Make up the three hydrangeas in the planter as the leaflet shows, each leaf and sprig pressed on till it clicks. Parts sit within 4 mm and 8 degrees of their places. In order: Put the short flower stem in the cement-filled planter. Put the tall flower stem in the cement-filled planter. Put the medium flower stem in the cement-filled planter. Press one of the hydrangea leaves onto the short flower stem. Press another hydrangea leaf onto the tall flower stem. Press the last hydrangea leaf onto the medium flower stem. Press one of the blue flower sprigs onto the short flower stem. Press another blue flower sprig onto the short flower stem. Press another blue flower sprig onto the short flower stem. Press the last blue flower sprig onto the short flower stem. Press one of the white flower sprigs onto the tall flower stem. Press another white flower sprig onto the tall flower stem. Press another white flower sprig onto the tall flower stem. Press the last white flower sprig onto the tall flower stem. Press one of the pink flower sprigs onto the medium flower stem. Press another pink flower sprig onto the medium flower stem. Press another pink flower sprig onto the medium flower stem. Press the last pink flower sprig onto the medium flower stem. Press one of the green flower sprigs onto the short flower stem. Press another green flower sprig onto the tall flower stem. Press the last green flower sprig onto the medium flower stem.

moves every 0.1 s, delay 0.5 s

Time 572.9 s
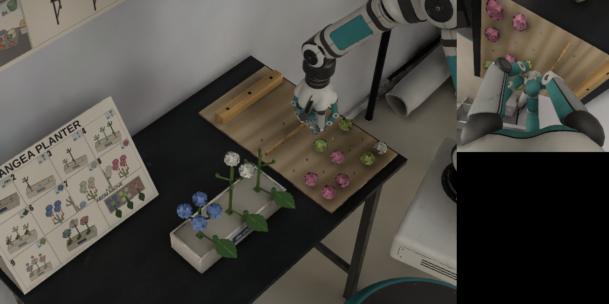C549 R558848567501600500479500598034t500476647i489505625m516523647r512482599l476491647e609712519

R463476467499507501500
R464476467499507501500
R464476467499507500500
R464476467500507500500
R464476467500507501500
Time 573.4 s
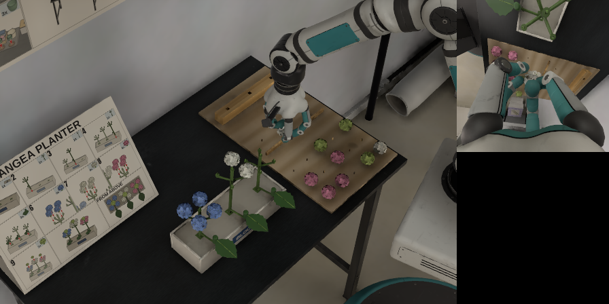C549 R536834548501600500492500600034t500476647i489505625m516523647r512482599l476491647e606710508

R464476467499507501500
R465478468499507500500
R469485472500506500500
R475495477500505501500
R484509486499503501500
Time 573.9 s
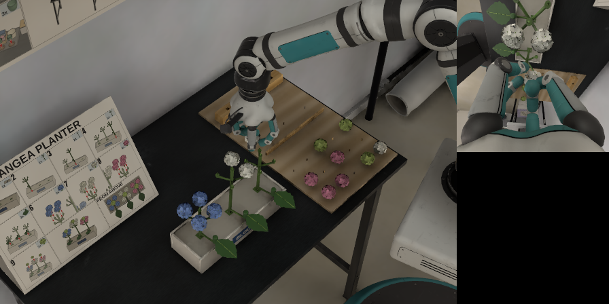C549 R517823532501600500504500600034t500476647i489505625m516523647r512482599l476491647e602712504

R493518493
R499514498
hold
hold
R501499501
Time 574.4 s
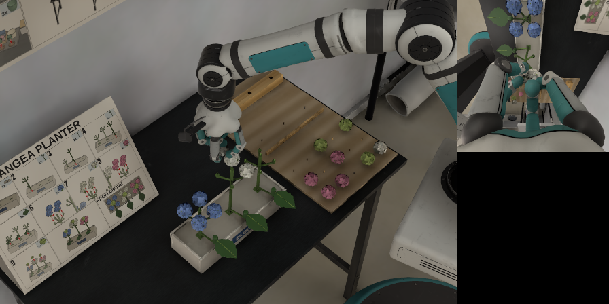C549 R498815515500600500516500599034t500476647i489505625m516523647r512482599l476491647e591717500

R501501501
R503507501
R505514502
R505518502501500500500
R503518501
